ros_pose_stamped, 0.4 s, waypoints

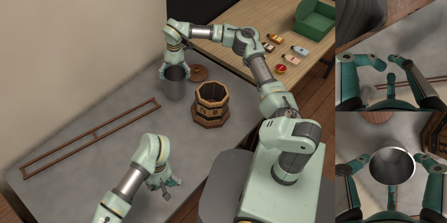R 532 -461 137, 0 0 -100, -42 91 0, 105, tips 0 -60 147, 54 31 147, -51 30 147. L 362 77 188, 0 0 -100, 28 96 0, 10, tips 0 0 146, 17 -9 108, -17 -10 108. Base. Camera 143 429 1131, 26 -54 -80, -92 -40 -3
right_pose: {position: {x: 0.5317, y: -0.4608, z: 0.1372}, orientation: {x: -0.217, y: 0.976, z: 0.002, w: 0.001}}
right_gripper: {position: 0.1046}
right_thumb: {thumb_x: 0.0000, thumb_y: -0.0597, thumb_z: 0.1469}
right_index: {index_x: 0.0539, index_y: 0.0311, index_z: 0.1468}
right_middle: {middle_x: -0.0506, middle_y: 0.0302, middle_z: 0.1465}
left_pose: {position: {x: 0.3618, y: 0.0770, z: 0.1885}, orientation: {x: 0.142, y: 0.990, z: 0.001, w: 0.001}}
left_gripper: {position: 0.0100}
left_thumb: {thumb_x: 0.0000, thumb_y: -0.0004, thumb_z: 0.1464}
left_index: {index_x: 0.0168, index_y: -0.0092, index_z: 0.1080}
left_middle: {middle_x: -0.0169, middle_y: -0.0096, middle_z: 0.1082}
base: {forward: 0.0000, left: 0.0000, turn_left: 0.000}

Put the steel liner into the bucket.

right_pose: {position: {x: 0.5319, y: -0.4612, z: 0.1458}, orientation: {x: -0.217, y: 0.976, z: 0.002, w: 0.001}}
right_gripper: {position: 0.0869}
right_thumb: {thumb_x: 0.0000, thumb_y: -0.0471, thumb_z: 0.1470}
right_index: {index_x: 0.0356, index_y: 0.0206, index_z: 0.1465}
right_middle: {middle_x: -0.0313, middle_y: 0.0175, middle_z: 0.1457}
left_pose: {position: {x: 0.3617, y: 0.0769, z: 0.1885}, orientation: {x: 0.142, y: 0.990, z: 0.001, w: 0.002}}
left_thumb: {thumb_x: 0.0000, thumb_y: -0.0012, thumb_z: 0.1465}
left_index: {index_x: 0.0167, index_y: -0.0091, index_z: 0.1081}
left_middle: {middle_x: -0.0170, middle_y: -0.0096, middle_z: 0.1081}
